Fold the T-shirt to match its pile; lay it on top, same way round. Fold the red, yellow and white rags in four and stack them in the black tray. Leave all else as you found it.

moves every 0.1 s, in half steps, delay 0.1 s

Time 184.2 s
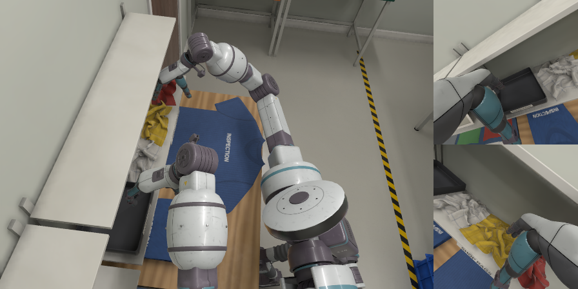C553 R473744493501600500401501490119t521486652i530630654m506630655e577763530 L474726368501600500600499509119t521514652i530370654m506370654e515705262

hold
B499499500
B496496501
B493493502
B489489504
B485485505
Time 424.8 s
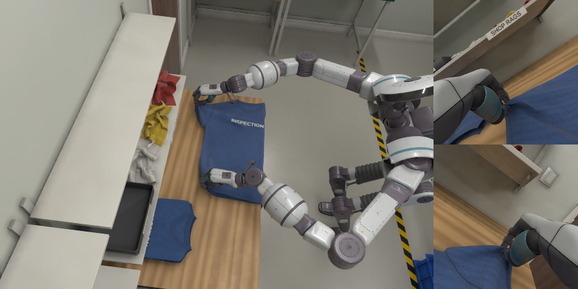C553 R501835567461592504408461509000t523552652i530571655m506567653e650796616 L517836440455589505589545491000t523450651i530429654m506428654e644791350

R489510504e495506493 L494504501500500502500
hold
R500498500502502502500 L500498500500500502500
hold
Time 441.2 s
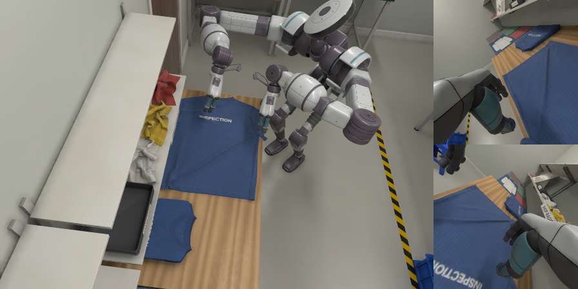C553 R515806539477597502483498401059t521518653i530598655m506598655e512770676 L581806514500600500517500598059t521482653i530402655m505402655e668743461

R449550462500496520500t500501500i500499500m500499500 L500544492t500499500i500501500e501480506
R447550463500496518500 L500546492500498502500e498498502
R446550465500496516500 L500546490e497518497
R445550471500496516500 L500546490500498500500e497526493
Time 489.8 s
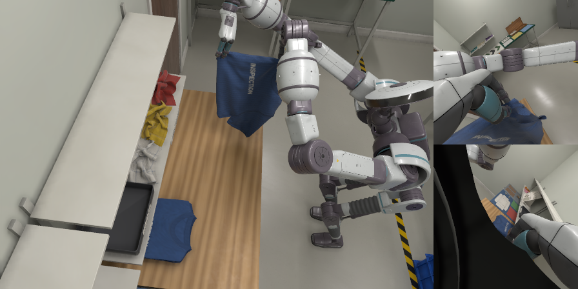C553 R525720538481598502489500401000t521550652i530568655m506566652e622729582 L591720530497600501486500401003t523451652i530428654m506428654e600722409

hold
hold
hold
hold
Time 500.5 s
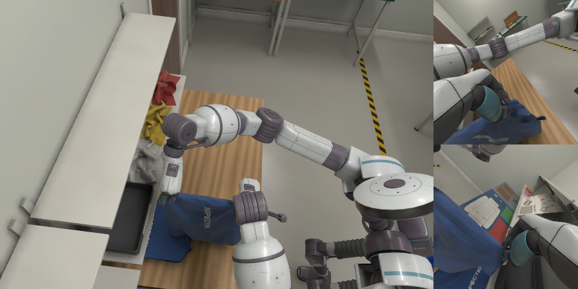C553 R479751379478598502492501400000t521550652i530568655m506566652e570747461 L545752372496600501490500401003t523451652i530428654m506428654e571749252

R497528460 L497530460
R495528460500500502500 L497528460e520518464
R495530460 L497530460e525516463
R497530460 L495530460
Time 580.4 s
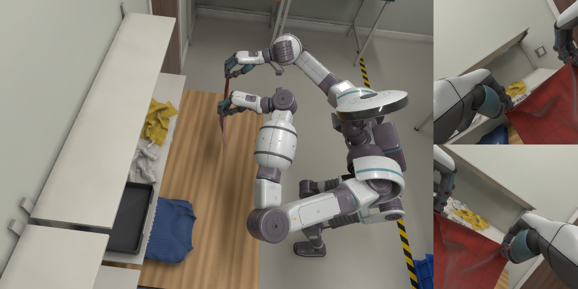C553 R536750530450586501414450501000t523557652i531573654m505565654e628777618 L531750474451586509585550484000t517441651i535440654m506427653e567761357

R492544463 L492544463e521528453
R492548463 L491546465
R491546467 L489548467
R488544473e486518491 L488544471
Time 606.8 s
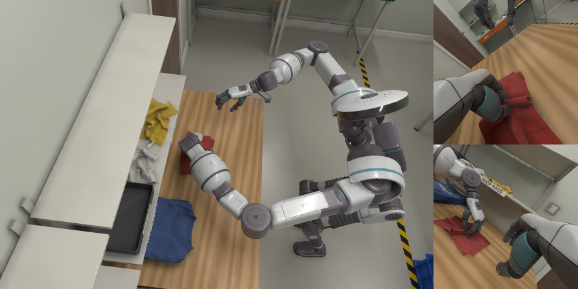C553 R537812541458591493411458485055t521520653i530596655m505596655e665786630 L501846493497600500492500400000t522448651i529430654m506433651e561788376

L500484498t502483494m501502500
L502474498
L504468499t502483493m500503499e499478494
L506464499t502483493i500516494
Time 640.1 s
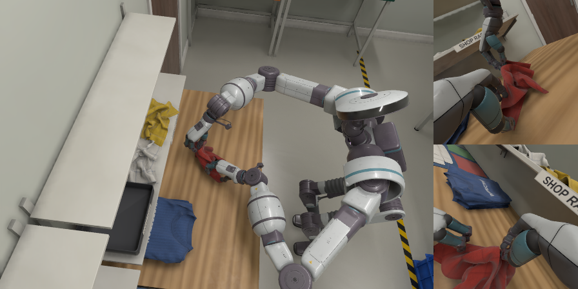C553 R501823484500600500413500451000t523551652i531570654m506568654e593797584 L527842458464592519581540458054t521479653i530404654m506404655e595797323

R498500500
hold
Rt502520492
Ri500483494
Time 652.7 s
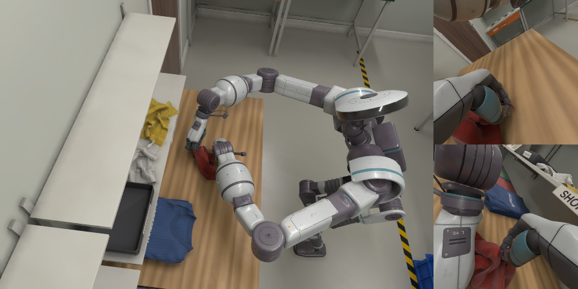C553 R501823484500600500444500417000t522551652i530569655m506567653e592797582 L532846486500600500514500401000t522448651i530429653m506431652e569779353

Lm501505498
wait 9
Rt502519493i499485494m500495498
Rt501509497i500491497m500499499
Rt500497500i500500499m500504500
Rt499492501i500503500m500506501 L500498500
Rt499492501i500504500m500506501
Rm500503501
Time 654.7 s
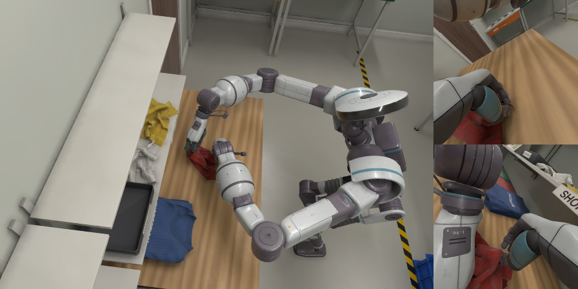C553 R501823484500600500444500417013t521541653i530575655m506575654e592797582 L532845486500600500514500401000t522448651i530429653m506432652e569779353

Rt500497500i500504500m500503500 L500496500
Rt500497500m500503500
R498500502t500497500i500503500m500503500 L500496500
Rt500496500i500503500m500503500 L500496500
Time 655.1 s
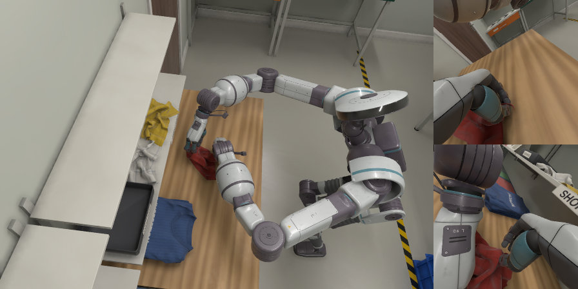C553 R501823484500600500444500417021t521538653i530579655m506579654e592797582 L532845486500600500514500401000t522448651i530429653m506432652e569778353

R500500502i500503500m500503500 L500494500
Rt501496500i500504500m500504500 L500494500
R499500504 L500492500
R499498506t500496500i500504500m500504500 L500492500
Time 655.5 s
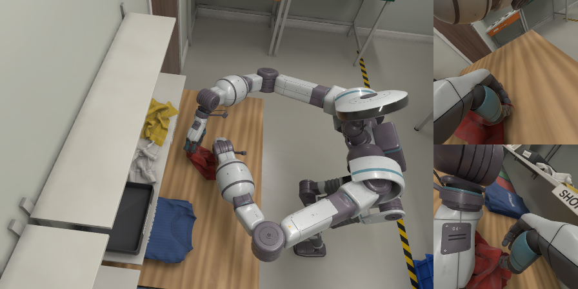C553 R501823485500600500444500417029t521534653i530583655m506583654e592797582 L532844486500600500514500401000t522448651i530429653m506432652e569778353

R499494512t500497500 L500486498
R501486525t500495500i500504500m500504500 L499476496
R503476540t500497500i500502500m500502500e513482523 L499464494e501476494
R505470552t500495500i500505500m500505500 L499456494
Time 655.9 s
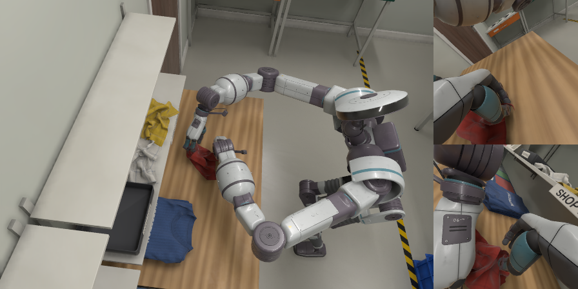C553 R500821489500600500444500417037t521529653i530587655m506587654e594796585 L532840485500600500514500401000t522448651i530429653m506432652e569775352

R505468559t500497500i500503500m500503500 L499450494
R505472559t500495500i500505500m500505500 L500448492
R506478557t500498500i500502500m500502500 L498448489
R510482558498500502500t500496500i500503500m500503500 L496446489500498500500e503470495
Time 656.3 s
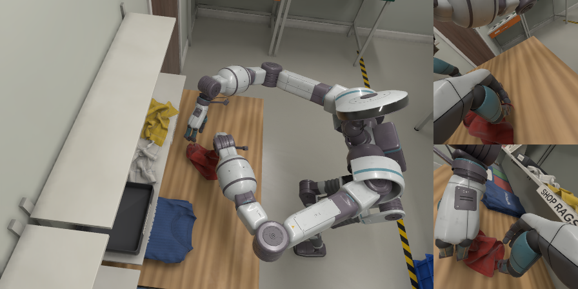C553 R501815499500600500444500417045t521526653i530591655m506591654e597793590 L532830484500600500514500401000t522448651i530429653m506432652e570772351

R515484563495502503500i500502500m500502500 L496442489e506464491
R522486568492504506500t500497500i500503500m500503500 L494436488500498500500
R525486571490504508500t500498500 L490432488500496500500
R527492572488504508500 L489430485498496500500
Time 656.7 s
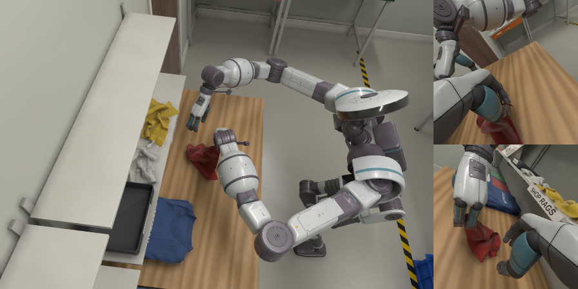C553 R505811515496600495443494418053t521522653i530595655m506595654e609794602 L531816481500600500516500401000t522448651i530429653m506432652e571764348

R527490572486506509500t501498500i500502500m500502500e572506555 L489428487498496500500e505464497
R529490570485506511500 L488426489500494500500e505462497
R533490565485506511500t500498500i500502500 L488424489500494500500e504462501
R532490558483506511500m500501500 L488422489500494500500e503464503
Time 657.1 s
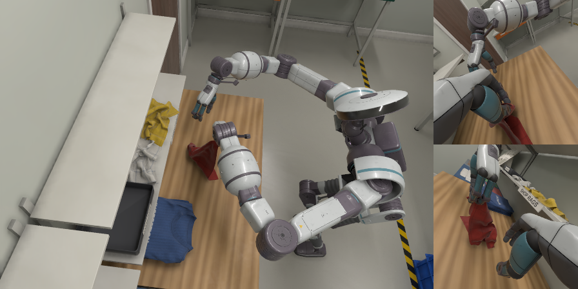C553 R510809530488598486441481422056t522520653i530596655m506597654e625795613 L528800478500600500520500402000t522448651i530429653m506432652e572756348

R529494552483506511500t500498500i500501500m500501500 L488424491500494500500e503464505
R528496541485506511500i500501500m500501500 L487428495500494500500e503464507
R526496530488506510500 L490428498498494500500e502460511
R523498524488506510500 L492430500500494500500e502464511
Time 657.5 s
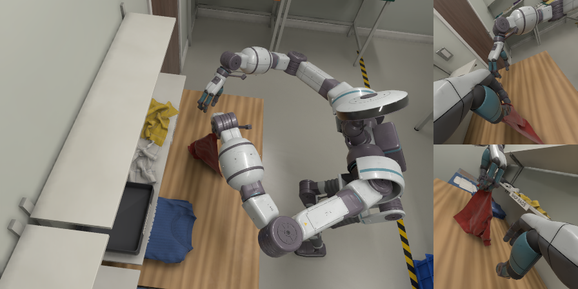C553 R516807539479595475439467428059t521518653i530598655m506598654e640796621 L525784476500600500524500403000t522448651i530429653m506432652e573748349

R522498519488506510500 L492430500500494500500e501464513
R521498517490506510500 L492430500500494500500
R521496515490508510500 L492428500502492500500
R524498513490508510500 L494432501504492501500
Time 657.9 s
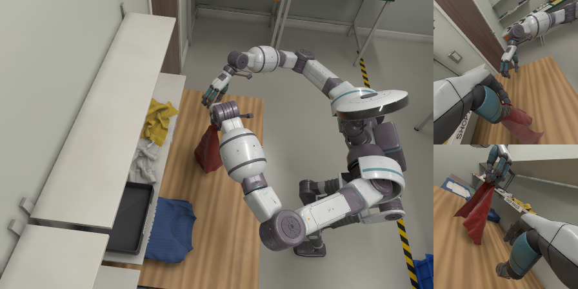C553 R520806543470590469438457434060t521518653i530598655m506598654e652796625 L524768476500600501528501404000t522448651i530429653m506432652e573742351

R524498512489506512500 L494430501504492501500e506466508
R523498509489506512500 L494428501503492503500e508460508
R523500509487508511500 L494428501503492503500e506466510
R523498507487508511500 L494428501505492503500e506470508
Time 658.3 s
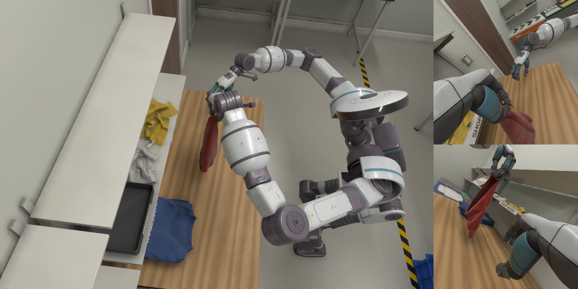C553 R525805546462586465439448440060t521518653i530598655m506598654e660795627 L522755477499600503534503406000t522448651i530429653m506432652e574736352

R521500505490508510500 L494434499505492503500e506472508
R518500502492506508500 L494440499504492501500e506474508
R514500501494504509500 L496452499504494501500e505478507
R510502500494504507500 L498466502502496502500e503484507
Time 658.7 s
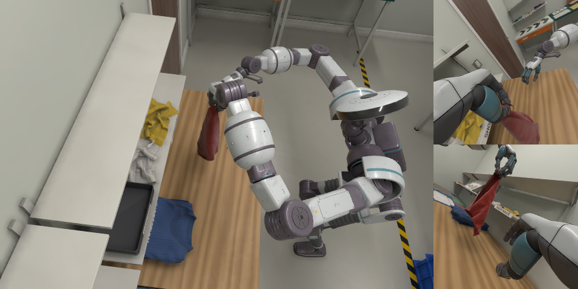C553 R529804547453579460440438449060t521518653i530598655m506598654e671791630 L521739477497600507540508409000t522448651i530429653m506432652e576729354

R506502499 L498480502e503490503
L498492500500498500500
R500500500
hold
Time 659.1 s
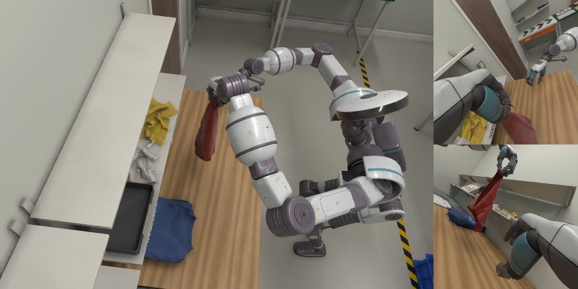C553 R530805547450577459441436451060t521518653i530598655m506598654e673790631 L520735477496600507541508409000t522448651i530429653m506432652e576728355

hold
hold
hold
hold
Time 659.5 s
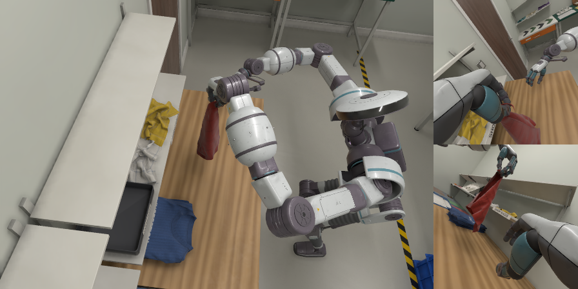C553 R530804547451577459441436451060t521518653i530598655m506598654e673790631 L520735477496600507541508409000t522448651i530429653m506432652e576728355

hold
hold
R502500500
hold
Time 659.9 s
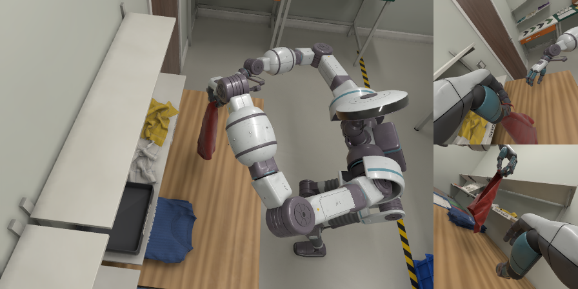C553 R530804547451577459441436451060t521518653i530598655m506598654e673790631 L520735477496600507541508409000t522448651i530429653m506432652e576728355

hold
hold
hold
hold
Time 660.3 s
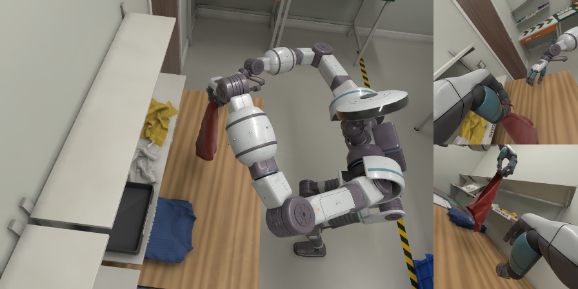C553 R530804547451577459441436451060t521518653i530598655m506598654e673790631 L520735477496600507541508409000t522448651i530429653m506432652e576728355

hold
hold
hold
hold
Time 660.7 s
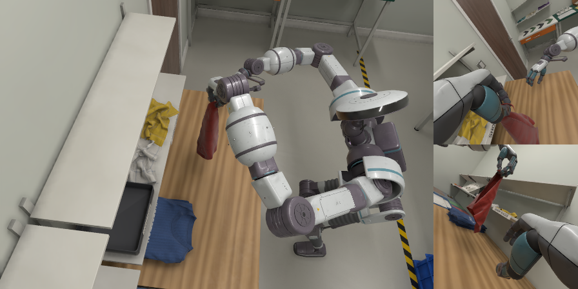C553 R530804547451577459441436451060t521518653i530598655m506598654e673790631 L520735477496600507541508409000t522448651i530429653m506432652e576728355

hold
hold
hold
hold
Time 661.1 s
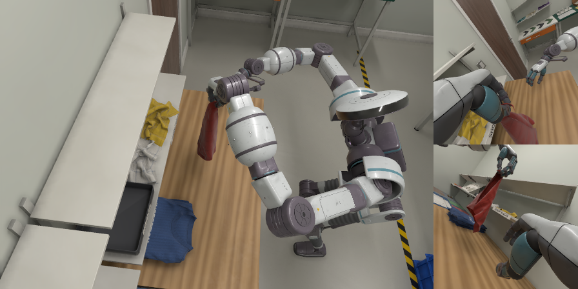C553 R530804547451577459441436451060t521518653i530598655m506598654e673790631 L520735477496600507541508409000t522448651i530429653m506432652e576728355

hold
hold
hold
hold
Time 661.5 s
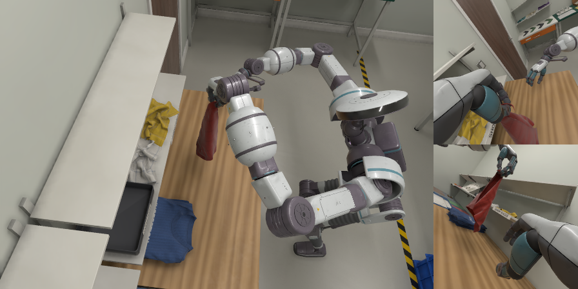C553 R530804547451577459441436451060t521518653i530598655m506598654e673790631 L520735477496600507541508409000t522448651i530429653m506432652e576728355

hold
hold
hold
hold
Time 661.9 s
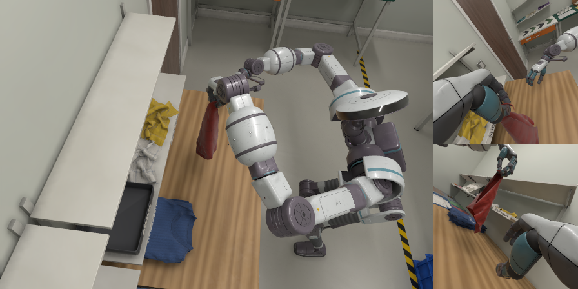C553 R530804547451577459441436451060t521518653i530598655m506598654e673790631 L520735477496600507541508409000t522448651i530429653m506432652e576728355

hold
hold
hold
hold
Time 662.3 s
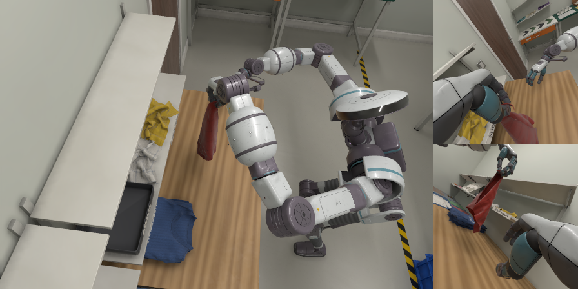C553 R530804547451577459441436451060t521518653i530598655m506598654e673790631 L520735477496600507541508409000t522448651i530429653m506432652e576728355

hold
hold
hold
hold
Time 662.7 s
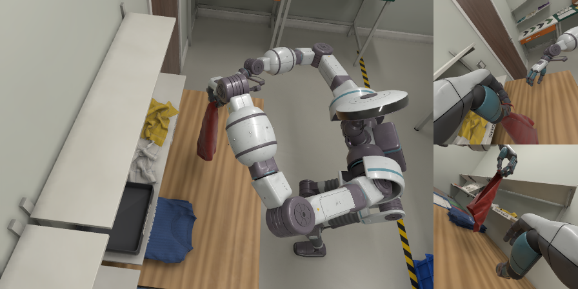C553 R530804547451577459441436451060t521518653i530598655m506598654e673790631 L520735477496600507541508409000t522448651i530429653m506432652e576728355

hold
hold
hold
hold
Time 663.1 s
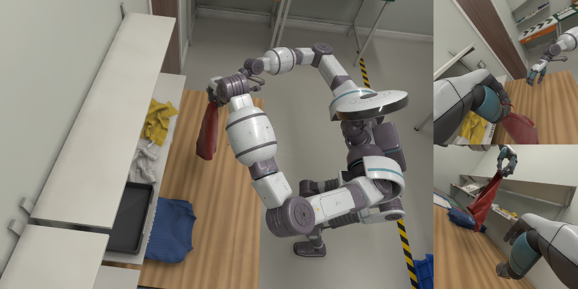C553 R530804547451577459441436451060t521518653i530598655m506598654e673790631 L520735477496600507541508409000t522448651i530429653m506432652e576728355

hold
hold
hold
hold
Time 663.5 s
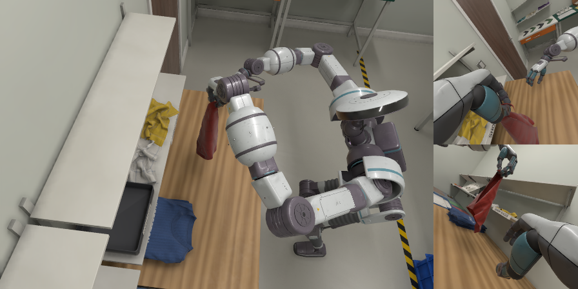C553 R530804547451577459441436451060t521518653i530598655m506598654e673790631 L520735477496600507541508409000t522448651i530429653m506432652e576728355

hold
R499494496499502496500
R500490492496502489500t500501500i500499500m500499500
R499484485496504483500t500504500i500498500
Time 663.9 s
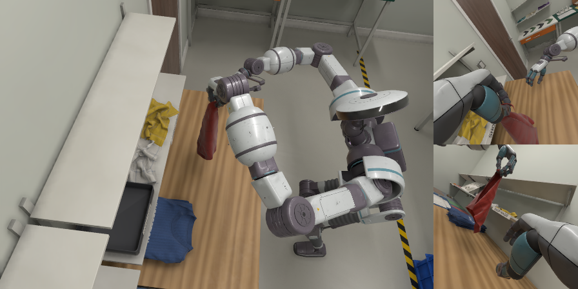C553 R530804546452578459439437452060t521518653i530598655m506598654e673790631 L520735477496600507541508409000t522448651i530429653m506432652e576728355

R498480483495506478500t500502500i500499500
R499474479492506474500t500502500i500499500m500499500
R497472477490508471500t500506500i500495500m500497500
R497472477488510471500t500502500i500497500
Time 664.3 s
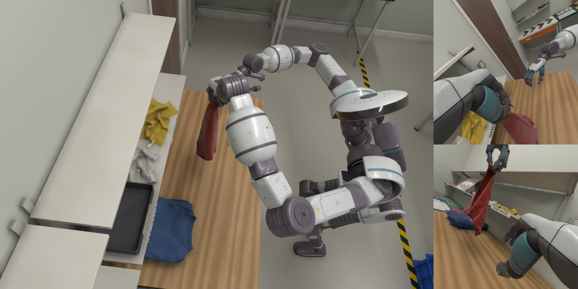C553 R531799541467584456425449459054t522521653i530596655m506596654e666789630 L520735477496600507541508409000t522448651i530429653m506432652e576728355

R497472475488510473500t500504500i500497500
R497474475487510475500t500510499i500493499m500496499
R498476473487510475500t500501500i500497500m500497500e465498492
R498476473487510477500t500500501m500499500e467494493
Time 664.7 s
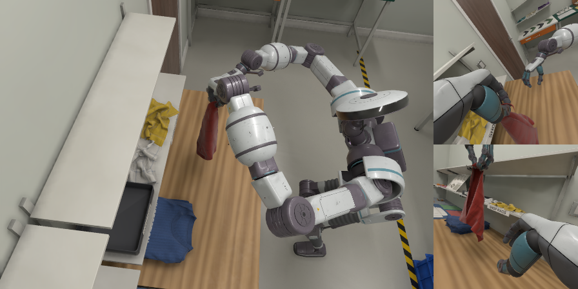C553 R531793535481584450413462470041t522529653i530589654m506592654e658789628 L520735477496600507541508409000t522448651i530429653m506432652e576727355

R498476471486510480500t500503500i500497500m500497500
R498480473485510482500t500500501i500499500m500498500
R498480471485512484500t500502500i500498500m500499500
R498480471486514489500t500506499i500495500m500497500
